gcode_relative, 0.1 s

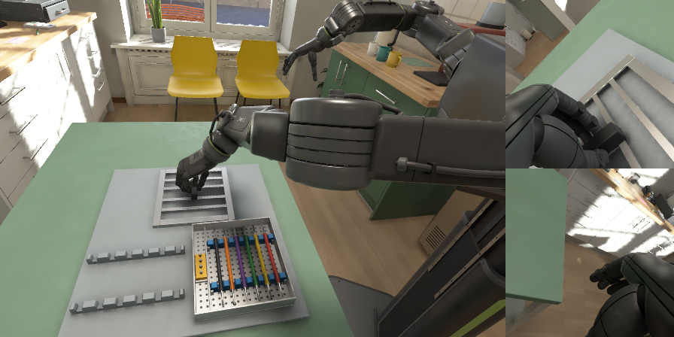R 483 -301 213, 0 0 -100, 100 0 0, 81, tips 13 -10 103, 18 89 104, 3 90 105, -11 90 102, -24 88 86. L 633 146 36, 0 0 -100, -87 -49 0, 10, tips 13 -27 104, 20 -50 105, 6 -50 105, -8 -34 53, -18 -33 49. Base. Camera 383 572 481, 19 -77 -61, -94 -31 9

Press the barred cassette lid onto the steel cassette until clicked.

T2 G91 G1 X-1.5 Y1.2 Z11.0 A0.0 B0.0 C0.0 S0.0
T2 M100 (ring) 0.0 0.0 -1.5
T2 M100 (little) 0.4 0.0 -1.2
